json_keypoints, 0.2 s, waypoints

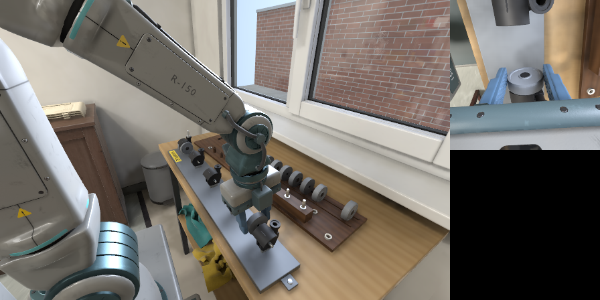R 351 3 59, 14 0 -99, 99 6 14, 49. Camera 161 -264 407, 37 80 -47, 90 -43 -3
{"arm": {"points": [334.4, 3.1, 178.1, 317.1, 1.4, 54.4, 385.1, 5.5, 64.0]}}

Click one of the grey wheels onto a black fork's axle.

{"arm": {"points": [334.7, 2.2, 173.0, 323.6, 0.9, 50.3, 379.2, 4.3, 58.1]}}
